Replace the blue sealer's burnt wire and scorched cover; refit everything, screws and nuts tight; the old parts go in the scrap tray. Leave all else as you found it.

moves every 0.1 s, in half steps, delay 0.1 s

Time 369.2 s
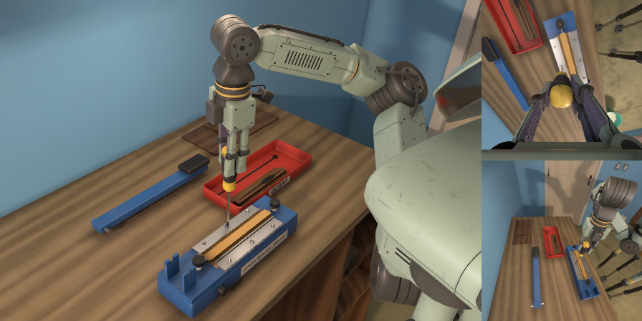C536 R499643442499600500540501408031e581612464

R499514502498566499500e505494496
R499514502498566499500e500504503
R498514499498566499500e495510507
R500514500498568499500e499506504
R500514500498566499500e495510507
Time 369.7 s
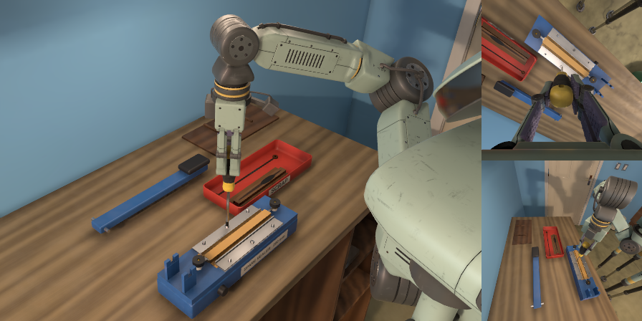C536 R498643442499600501482501402031e581611463

R499514502498566499500e502502501
R497514500498566499500e500502500
R497514500498568499500e502504501
R499514502498566499500e500512507
R499514502497566500500e503510507
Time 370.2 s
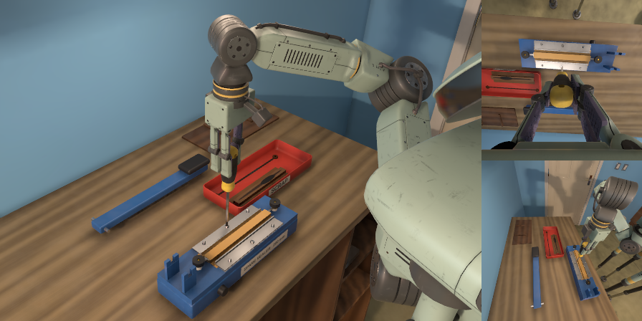C536 R498643442500600501430501429031e581611463

R499514502499566502500e507500500
R500514500500568500500e503506502
R499514502498566499500e502508504
R499514502497566500500e500512507
R499514502499568502500e503504502
